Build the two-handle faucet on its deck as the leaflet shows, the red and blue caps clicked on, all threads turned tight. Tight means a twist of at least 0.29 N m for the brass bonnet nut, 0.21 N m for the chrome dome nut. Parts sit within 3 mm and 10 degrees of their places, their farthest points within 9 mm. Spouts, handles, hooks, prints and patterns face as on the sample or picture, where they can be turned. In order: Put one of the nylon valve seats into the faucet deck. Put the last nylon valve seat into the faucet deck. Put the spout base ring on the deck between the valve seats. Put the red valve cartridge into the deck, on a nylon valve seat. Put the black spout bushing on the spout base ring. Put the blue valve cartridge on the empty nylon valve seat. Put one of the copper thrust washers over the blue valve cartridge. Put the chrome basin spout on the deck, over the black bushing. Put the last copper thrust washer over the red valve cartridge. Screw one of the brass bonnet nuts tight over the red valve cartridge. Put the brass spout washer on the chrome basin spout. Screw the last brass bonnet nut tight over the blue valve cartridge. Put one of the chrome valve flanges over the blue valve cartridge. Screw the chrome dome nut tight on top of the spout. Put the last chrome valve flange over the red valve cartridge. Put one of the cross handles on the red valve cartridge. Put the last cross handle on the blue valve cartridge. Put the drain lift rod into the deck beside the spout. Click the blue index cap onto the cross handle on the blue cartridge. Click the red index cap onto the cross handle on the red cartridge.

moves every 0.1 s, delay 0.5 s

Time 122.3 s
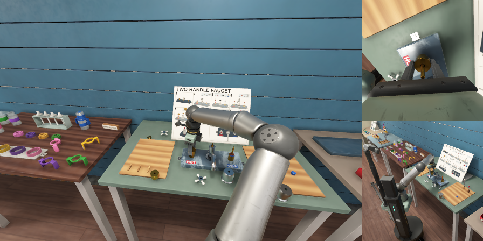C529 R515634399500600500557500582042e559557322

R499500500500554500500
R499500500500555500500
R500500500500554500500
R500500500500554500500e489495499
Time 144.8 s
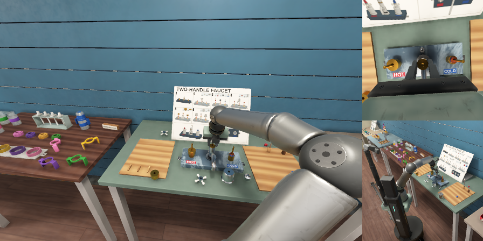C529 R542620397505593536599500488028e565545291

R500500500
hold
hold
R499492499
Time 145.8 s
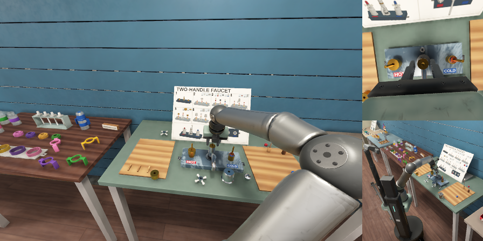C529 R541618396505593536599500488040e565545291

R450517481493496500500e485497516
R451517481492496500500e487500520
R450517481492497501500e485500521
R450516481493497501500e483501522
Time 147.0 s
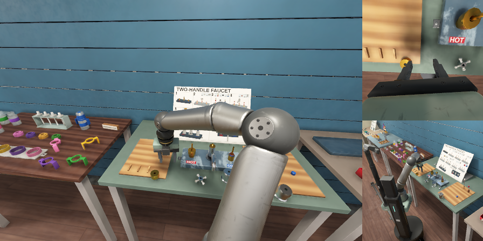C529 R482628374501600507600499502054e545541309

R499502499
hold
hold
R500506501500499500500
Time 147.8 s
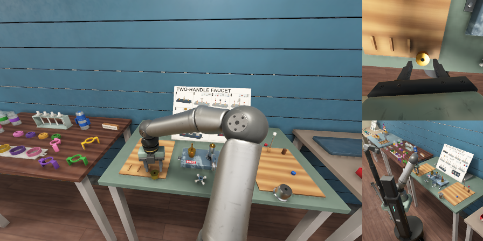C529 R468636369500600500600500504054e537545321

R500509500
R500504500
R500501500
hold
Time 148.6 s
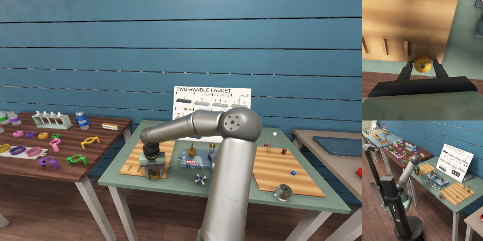C529 R468645369500600500600500505054e537547325

R500500500500500500490
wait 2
R501492500
R504483501500498500500
R513472503500492500500
R524465506500485500500
R536467508500479500500
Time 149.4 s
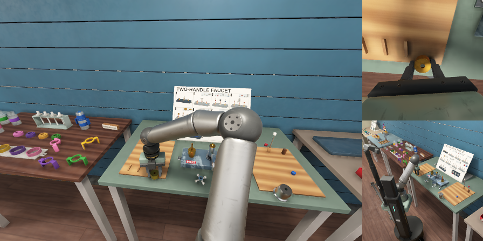C529 R468645369500600500600500505042e537547325

R544475510500474500500
R549481512499471500500e541515491
R550484512499470500500e541519494
R550486512500470499500e537520493
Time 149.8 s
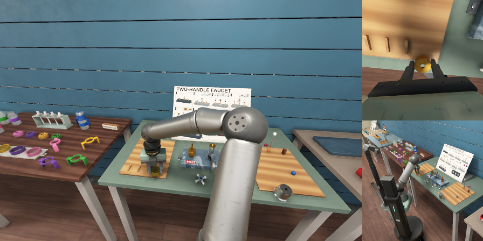C529 R472636370500600500599500514042e542545319

R549486512501470499500
R549486512500469500500
R550485512500469500500
R550485512500470500500
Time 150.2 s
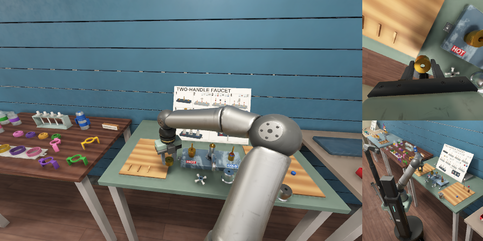C529 R492625374499600500586501551042e559551313

R550485511500470499500e523522496
R549486512500470499500
R549486512500470500500
R549485512500469500500
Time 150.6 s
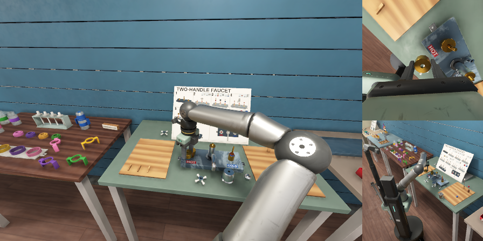C529 R514619379499600500554501584042e573560310

R550486512500469500500e507505495
R549489512501470500500e501496493
R548494511501471499500e501498495
R539508510501476499500e506509500
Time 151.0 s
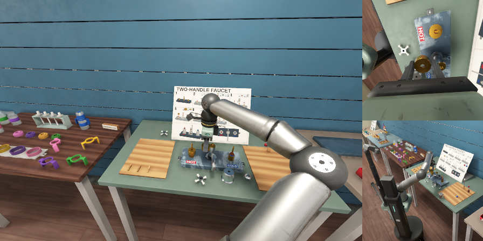C529 R536612385499600500511500599042e583569308

R527520508500482500500
R514520504500490500500
R505514501
R500507500
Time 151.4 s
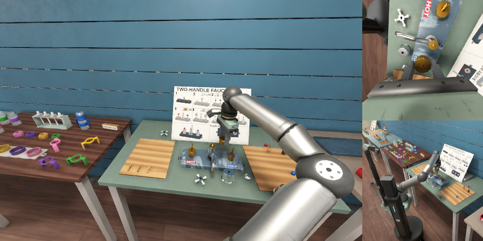C529 R558607390499600500466500594042e585570306

hold
hold
hold
R500508500500499500507
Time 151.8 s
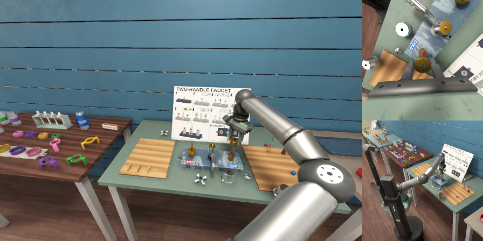C529 R568614392499600500446500584042e588576306

R501515500
R501517500
R500516499
R500518500
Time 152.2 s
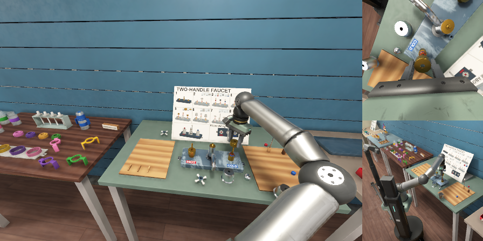C529 R568615392499600500446500584042e588576306

R500520500
R500520500
R500518500
R500515500
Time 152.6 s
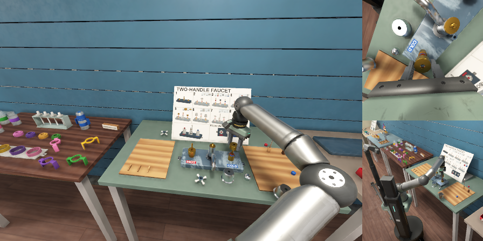C529 R568622392499600500446500584043e590579306

R500510500
hold
hold
R500503500500522500490e499497499
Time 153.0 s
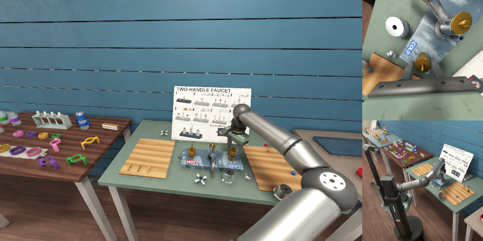C529 R568631392499600500446500584043e592582305

R500502500500544500500
R500502500500551500500
R500502500499552500500
R500502500499552500500e493486498
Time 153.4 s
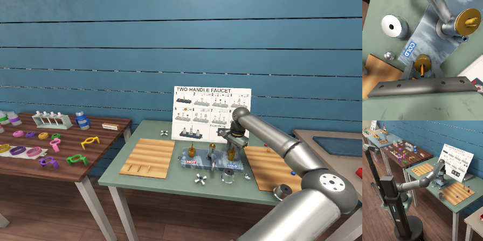C529 R568633392499600500446500584043e592583306

R500502500499552500500
R500502499499552500500
R500502499499552500500
R500502499499552500500
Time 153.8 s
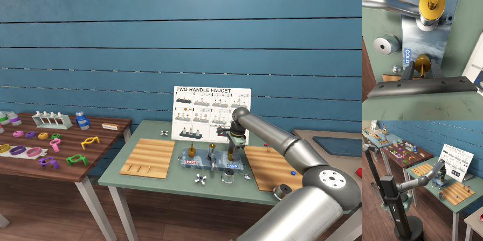C529 R568633392499600500513500599042e590577304

R500502500499552500500
R500502500499553500500e488487501
R500501500499552501500
R500501499499552501500
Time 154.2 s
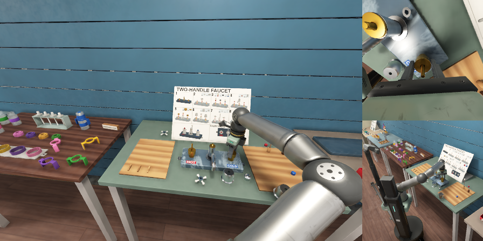C529 R568633392499600501579500562042e586570303

R500501500499552501500
R500501500499552501500
R500501500499552501500
R500501500499551501500
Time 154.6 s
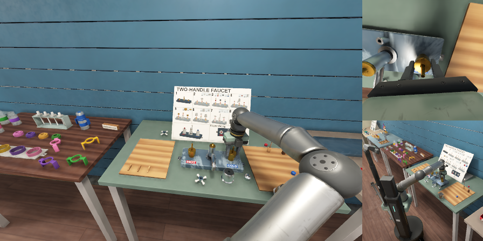C529 R568633392500600501599500488042e580563303

R500501500500551500500
R500501500500552500500
R500500500499552500500
R500500500499551500500
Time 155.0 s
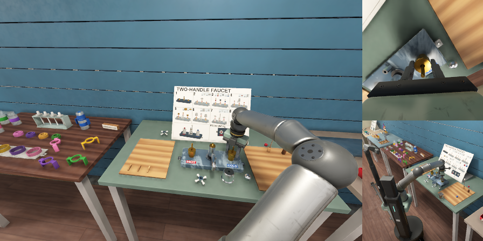C529 R568633392500600500569500428042e575557303

R500500500499551500500
R500500500499551500500e493495502
R500500500499548500500
R500500500499530500500
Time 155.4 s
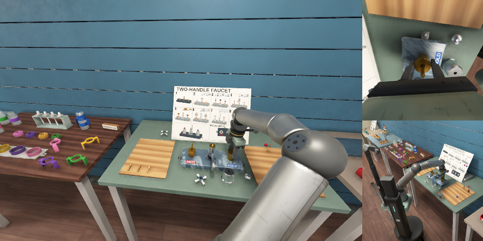C529 R568633392499600500488500401042e566551305

hold
hold
hold
R500500500499500500510
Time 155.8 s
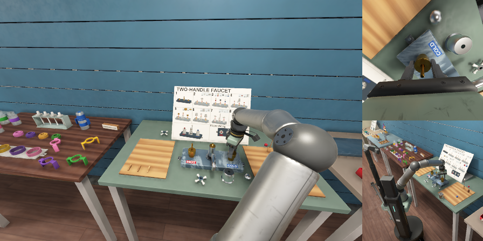C529 R568634392500600500423500436042e561548306

R500500500499500500509
hold
hold
R500500500500488500500
R500500500500466501500
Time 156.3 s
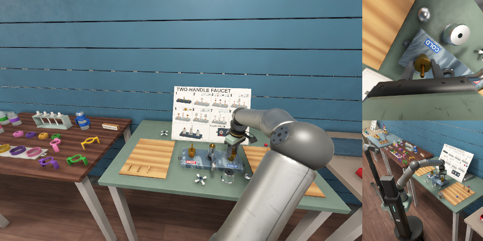C529 R568634392500600500418500443042e560547306

R500501499500451501500
R500501500500446500500
R500500500501445500500
R501500500501446500500
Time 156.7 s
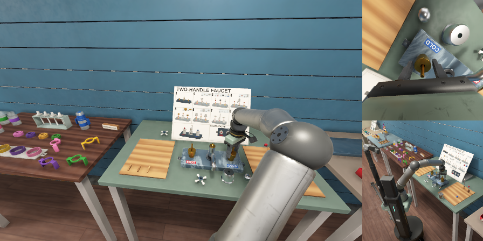C529 R568634392500600500419500441051e561548306

R500500500500446500500
R499500500500446500500
R500500500500446500500
R500500500500446500500
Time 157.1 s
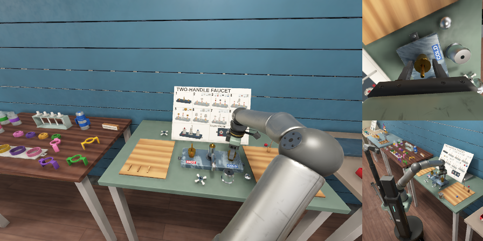C529 R568634392500600500479500402051e569553304

R500501500500446500500
R500500499500445501500
R500500500500445501500
R500500500500446500500
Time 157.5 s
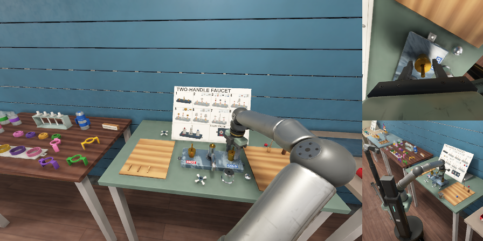C529 R568634392499600500557500418051e576559303

R500501500500446500500
R500501500500446500500
R500500500501446500500e512520502
R499500500501446500500
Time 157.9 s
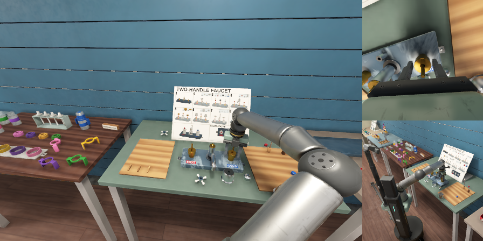C529 R568634392499600500599501487051e583566303

R500500500500446500500
R500500500500445500500
R500500500500445500500
R500501500500446500500
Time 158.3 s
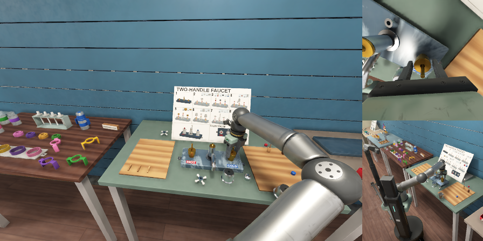C529 R568634392499600500577501564051e588574304

R500500500500446500500e503506501
R500500500501446500500
R500500500501446500500e499498499
R500501500500446501500
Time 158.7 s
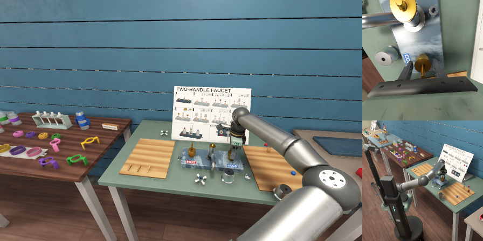C529 R568633392499600500505500600051e592581305

R500499500500445500500
R501500500500445500500
R499500500500458500500e501503501
R499500500500480500500
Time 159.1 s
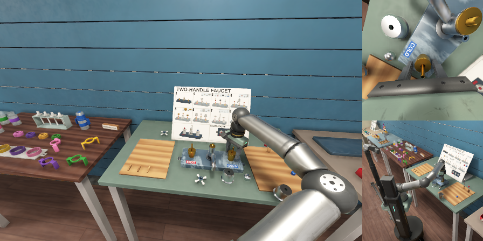C529 R568634392500600500431500572051e593583305

R500500500
hold
R500500500500501500460
R500500500500500500460
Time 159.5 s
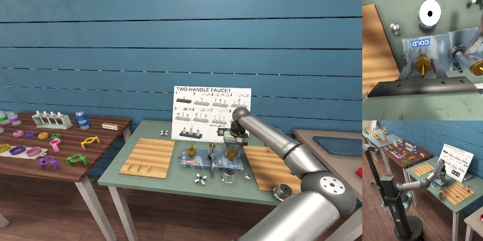C529 R568633392500600500400500500051e594586306

R500500500500500500460
R500500500500500500490
R500500500500512500490
R500500500500534500490
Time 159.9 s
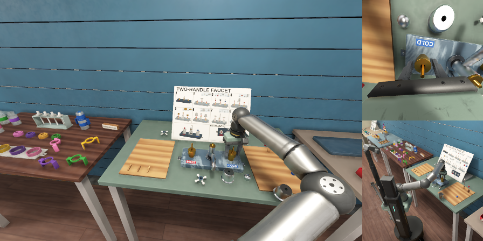C529 R568633392500600500400500490051e593586306

R500500500500550500500
R500500500500554500500
R500500500500555500500
R501500500500555500500
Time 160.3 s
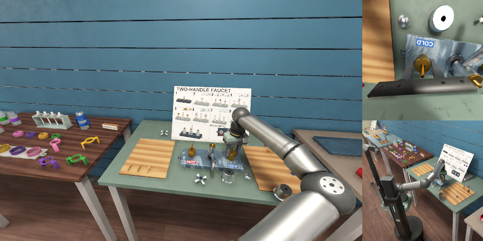C529 R568633392500600500400500492042e593585306

R501500500499554500500e492485498
R501500500499554500500
R501500500499555500500
R501500500499555500500
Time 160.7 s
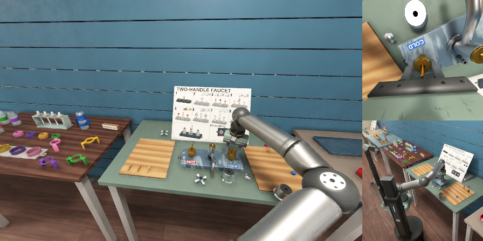C529 R568633392499600500420500560042e590578304

R501500500499554500500
R501500499499554500500
R501500499499554500500
R501500499498555500500
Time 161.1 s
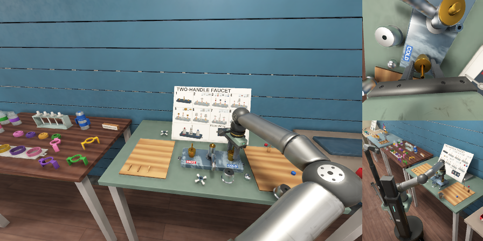C529 R568634392499600500491500600042e586570303

R500500499498555500500
R500500499498554500500
R500500499499554501500
R500500499499555501500
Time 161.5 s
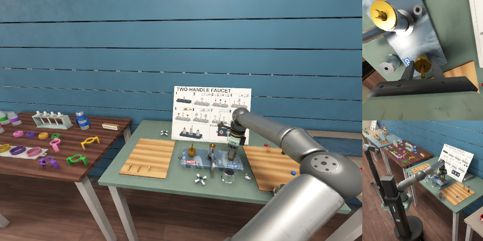C529 R568634392499600501566500575042e580562303

R500500499499555501500
R500500499499554501500
R500500499499554501500
R500500499499554501500
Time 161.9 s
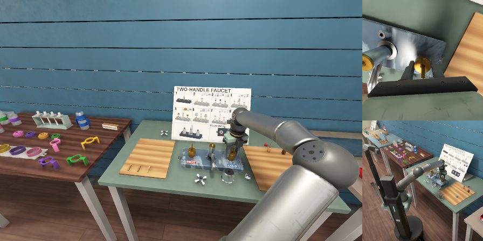C529 R568634392500600501600500502042e572555304

R500500499499555501500e491494502
R500500499500555501500e497498501
R500500500500554500500e500500500
R499500500500554500500e501501500
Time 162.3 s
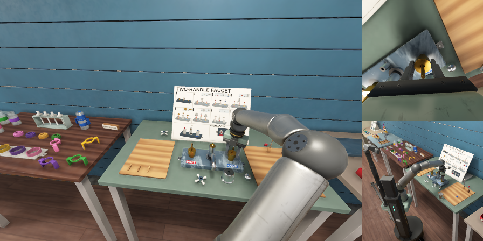C529 R568634392500600500576500435042e567551305

R500500500500554500500e500500500
R500500500499554500500e497499501
R500500500500542500500
R500500500500520500500
